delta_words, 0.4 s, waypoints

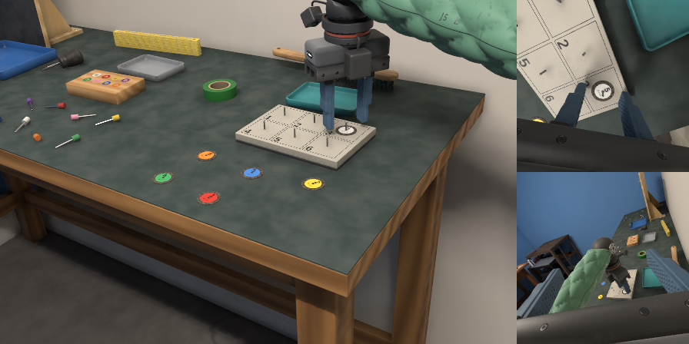R 376 76 746, -98 7 20, 21 19 96, 110. L 106 377 777, 0 100 1, 95 0 30, 44. Camera 417, -3 51 86, 100 6 0

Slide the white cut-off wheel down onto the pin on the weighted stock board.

R up 1 tipaway 0 L right 1 down 6 tipnear 1
